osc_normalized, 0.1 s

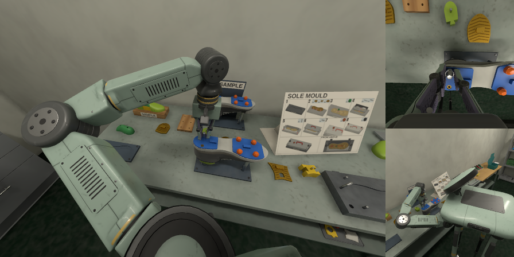R 553 -128 990, 0 0 -100, -37 -93 0, 17. Base. Head -12 45. Camera 236 -17 1350, 69 -15 -71, -21 -98 0

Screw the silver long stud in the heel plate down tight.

[0.003, 0.000, 0.000, 0.000, 0.000, -0.280, 1.00, 0.000, 0.000, 0.000, 0.000, 0.000]
